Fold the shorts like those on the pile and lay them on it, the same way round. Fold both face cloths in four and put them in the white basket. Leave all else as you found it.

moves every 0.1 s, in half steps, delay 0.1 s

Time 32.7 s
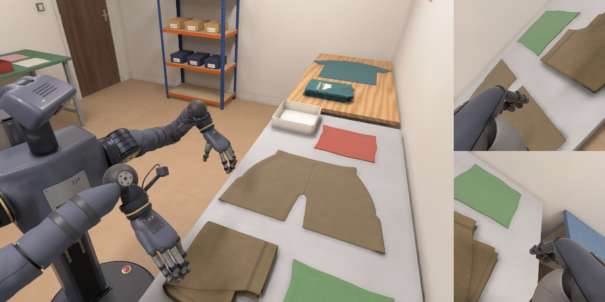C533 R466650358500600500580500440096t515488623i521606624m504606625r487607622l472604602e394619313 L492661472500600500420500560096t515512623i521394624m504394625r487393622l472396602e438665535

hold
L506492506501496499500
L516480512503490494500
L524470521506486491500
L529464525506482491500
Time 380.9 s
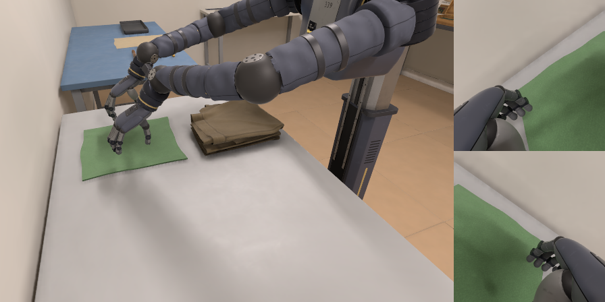C534 R410620479502600493407499463067t515506625i521588625m504588625r488588622l472588609e487559548 L429620432497600506593501537067t515494624i521412625m504412626r488411622l473409609e516553389

hold
hold
hold
hold
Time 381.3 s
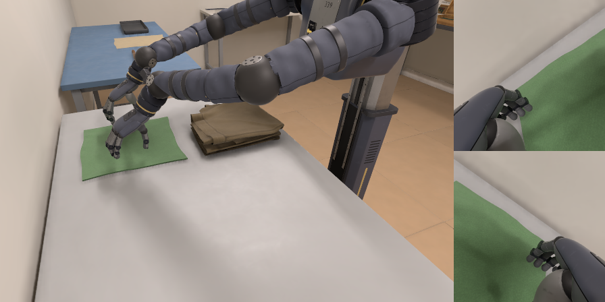C534 R409621478501600493407499463067t515506625i521588625m504588625r488588622l472588609e487559547 L428622431496600506593501537067t515494624i521412625m504412626r488411622l473409609e516554390

hold
R498510502 L498508502
R496518504 L498516504
R496520504 L498520506
R496520504 L496522504500498500500
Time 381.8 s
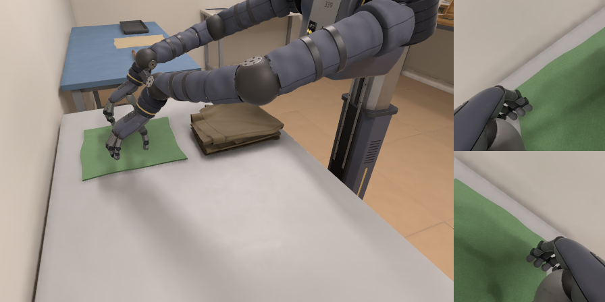C534 R409624479501600493407499463067t515506625i521588625m504588625r488588622l472588609e487560546 L428624432496600506593501537067t515494624i521412625m504412626r488411622l473409609e516555392

R498520502 L496522504
R498520502500498500500 L498518504
R498516502 L500514504
R498510502 L500512500
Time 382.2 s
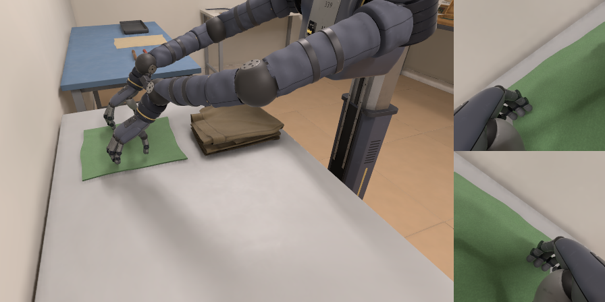C534 R408628479502600493408499462067t515506625i521588625m504588625r488588622l472588609e487562545 L427628433496600506592501538067t515494624i521412625m504412626r488411622l473409609e516557395

R500508500 L500510500
R500508500 L500508500
R500508500 L500508500
R500508500 L500508500
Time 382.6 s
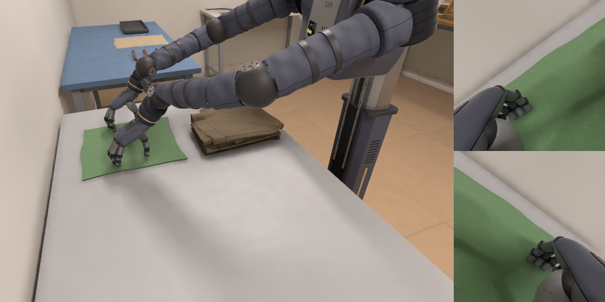C534 R408630480502600493408499462067t515506625i521588625m504588625r488588622l472588609e488563544 L427630433496600506592501538068t515494624i521412625m504412626r488411622l473409609e516558396

R500508500m500500501
L500506500
L500506500
hold
Rt500504500i500495500m500496500r500496500l500497500 Lt500496500i500505500m500504500r500503500l500506501
Ri500494500m500495500r500495500l500494500 Lt500495500i500506500m500505500r500504500l500507501
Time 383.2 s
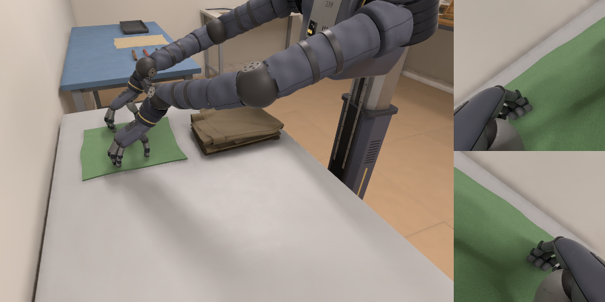C534 R408630480501600493408498462067t515505625i521588625m504587625r488588622l472588609e488563544 L427631433496600506592501538068t515494624i521412625m504412625r488411622l473410609e516559396

Rt500504500r500495500 Lr500504500
Rt500505500i500495500m500495500r500495500l500495500 Lt500495500i500505500m500505500r500505500l500504500
Ri500495500m500495500r500495500l500495500 Lt500495500i500505500m500505500r500505500l500504500
Rt500505500i500495500m500495500r500495500l500495500 Lt500495500i500505500m500505500r500505500
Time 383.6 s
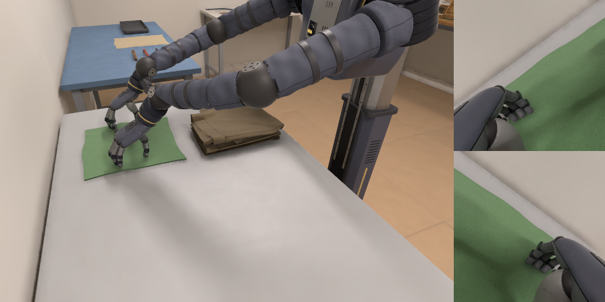C534 R408630480501600493408498462058t515508624i521581625m504582625r488581622l472581609e488563544 L427631433496600506592501538058t515491624i521419625m504417625r488417622l473418610e516559396

Rt500505500i500495500m500495500r500495500l500495500 Lt500495500i500505500m500505500r500505500l500503500
Rt500505500i500495500m500495500r500495500l500495500 Lt500495500i500505500m500505500r500505500l500503500
Rt500505500i500495500m500495500r500495500l500495500 Lt500495500i500505500m500505500r500505500l500503500
Rt500505500i500495500m500496500r500495500l500495500 Lt500495500i500505500m500505500r500505500l500503500
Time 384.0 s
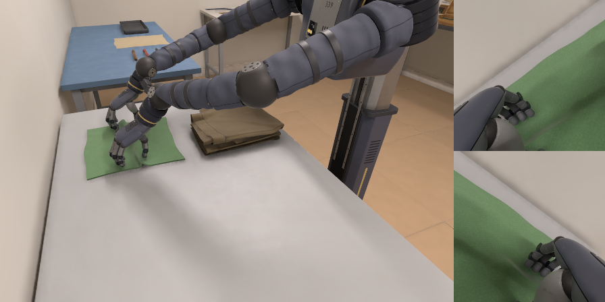C534 R408630480501600493408498462049t515512624i521575625m504576625r488575622l472574609e488563544 L427631433496600506592501538047t515486624i521426625m504423625r488423622l473422610e516559396

Rt500505500i500495500m500496500r500495500l500495500 Lt500495500i500505500m500505500r500506500l500503500
Rt500506500i500495500m500496500r500495500l500495500 Lt500495500i500505500m500504500r500506500l500504500
Rt500506500i500495500m500496501r500495500l500495500 Lt500495500i500505500m500504500r500506500
Rt500506500i500495500m500496501r500495500l500495500 Lt500495500i500505500m500504500r500506500l500504500
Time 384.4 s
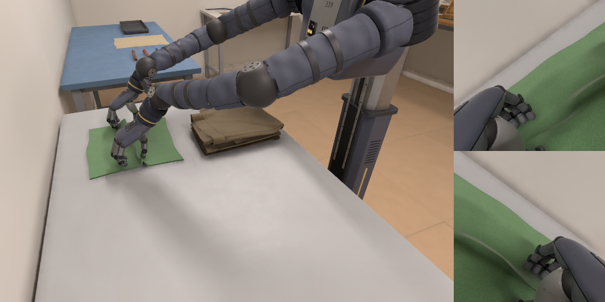C534 R408630480501600493408499462039t515516624i521569625m504571625r488569622l472568609e488563544 L427631433496600506592501538037t515482624i521432625m504428625r488430622l473426610e516559396

Rt500506500i500495500m500496500r500495500l500495500 Lt500495500i500505500m500504501r499506500l500504500
Rt500506500i500495500m500495500r500495500l500495500 Lt500495500i500505500m500504501r499506500l500504500
Rt500506500i500495500m500495500r500495500l500495500 Lt500494500i500505500m500504500r500506499l500505500
Rt500507500i500494500r500495500l501495500 Lt500494500i500505500m500505500r500506499l500505500
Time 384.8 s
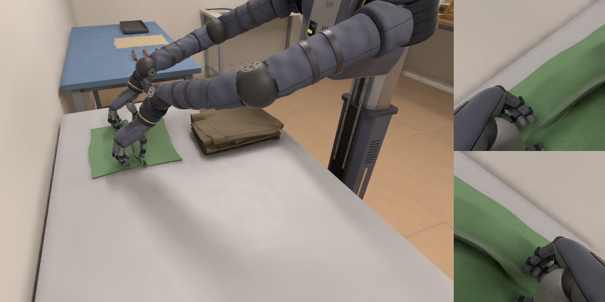C534 R408630479501600493408499462028t515522625i521564626m504566625r488563622l472561609e488563544 L427630433496600506592501538027t515478625i521438626m504434625r487437622l473431610e516558396

Rt500507500i500494500m500496501r500495500l501495500 Lt500494500i500506500m500505500r500506500l500505500
Rt500507500i500494500m500496501r500494500l500495500 Lt500494500i500506500r500505500l500506500
Rt500508499i500493499m500495500r500494500l500495500 Lt500494500i500506500m500505501r500505500l500506500
Rt500509499i500492499m500494500r500494500l500495500 Lt499494499i500507499m500504500r500506500l500506500
